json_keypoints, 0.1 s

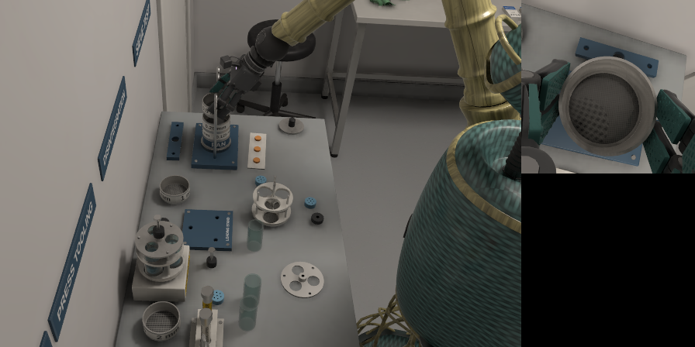R 789 -152 967, 52 26 -81, 45 -89 0, 77. Camera 187 951 1868, 28 -68 -68, -90 -44 7
{"arm": {"points": [726.1, -182.7, 1064.2, 767.2, -108.2, 966.7, 810.6, -194.8, 966.9]}}

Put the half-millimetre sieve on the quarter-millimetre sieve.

{"arm": {"points": [725.2, -183.2, 1061.6, 768.5, -112.9, 964.2, 807.7, -191.0, 964.3]}}
